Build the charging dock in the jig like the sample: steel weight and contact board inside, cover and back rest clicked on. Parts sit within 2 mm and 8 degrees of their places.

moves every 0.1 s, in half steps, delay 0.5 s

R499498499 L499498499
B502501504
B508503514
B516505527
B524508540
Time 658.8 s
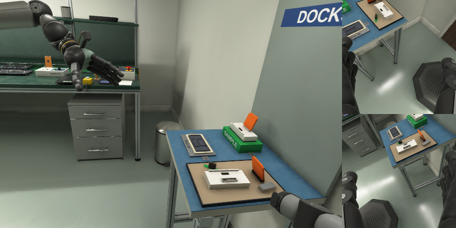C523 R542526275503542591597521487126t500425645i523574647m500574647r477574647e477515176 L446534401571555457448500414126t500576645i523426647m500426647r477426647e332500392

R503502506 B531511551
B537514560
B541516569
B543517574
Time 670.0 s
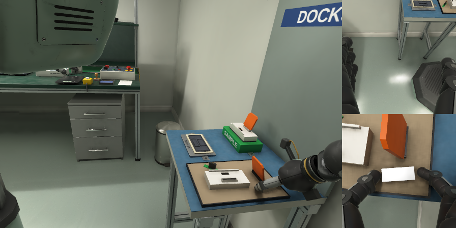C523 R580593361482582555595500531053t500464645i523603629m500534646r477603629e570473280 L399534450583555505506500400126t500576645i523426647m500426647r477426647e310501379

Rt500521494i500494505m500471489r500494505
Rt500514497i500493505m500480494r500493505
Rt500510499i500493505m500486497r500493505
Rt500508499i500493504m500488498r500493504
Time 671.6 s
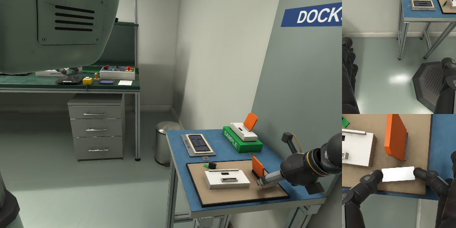C523 R579585361482582555595500532045t500466645i523580644m500529646r477580644e567467275 L400534450583555505506500400126t500576645i523426647m500426647r477426647e310501378

R470424550499468501500
R467438555501464501500m500490498
R466454557501464501500t500506499m500491498
R464466558499462501500t500505499i500501499m500492498r500501499
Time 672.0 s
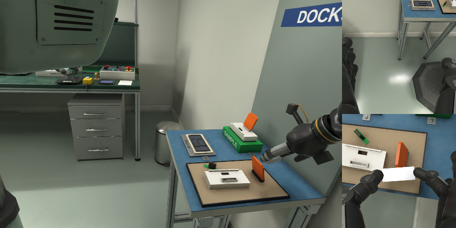C523 R577563365477582553592499540045t500467645i523580645m500529646r477580645e565462270 L399534450583555505506500400126t500576645i523426647m500426647r477426647e310501379

R464476555499462501500i500502499m500493498r500502499e531524577
R464484555500464500500t500504499i500504498m500494499r500504498e530516582
R464488555500464500500t500505499i500504498m500492498r500504498
R463494554500464500500t500507499i500501499m500488498r500501499
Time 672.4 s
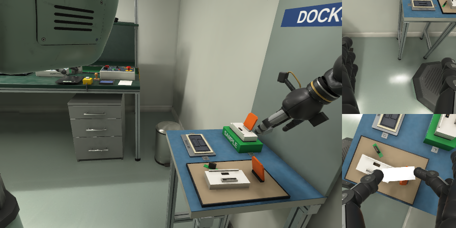C523 R570548376465582546579499561045t500467645i523580645m500530646r477580645e569465278 L399534450583555505506500400126t500576645i523426647m500426647r477426647e310501379

R464500555500464500500t500509498i500499500m500486497r500499500
R463504557500462500500i500497501r500497501
R463510557500464500500i500496502m500488497r500496502e504502603
R461516555500464500500t500507499m500490498e499490608
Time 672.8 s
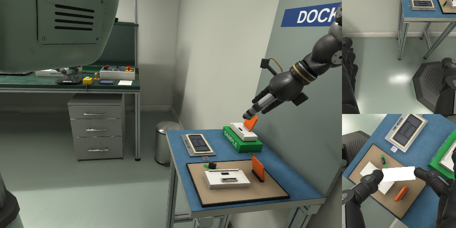C523 R563544388454582534559500580046t500467645i523583643m500530646r477583643e575469295 L400534450583555505506500400126t500576645i523426647m500426647r477426647e310500378

R463524554500464500500t500506499m500492498e492486614
R463536554500464500500t500505499i500501499r500501499e482484618
R464552553501466499500i500503498m500493499r500503498e475492619
R469566551501468499500t500506499i500504498m500491498r500504498e462510615
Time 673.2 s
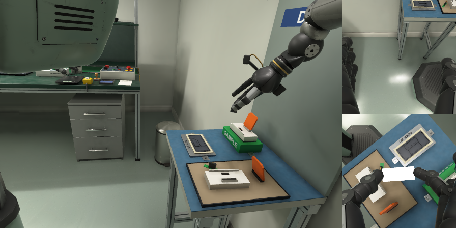C523 R555544400446582520535500594045t500467645i523581643m500530646r477581643e578472317 L399534450583555505506500400126t500576645i523426647m500426647r477426647e310501378

R472580543501470499500t500507499i500502499m500490498r500502499
R476590533500476497500i500499501r500499501
R482588522500484497500
R488586511500490500500t500506499i500498501m500491498r500498501
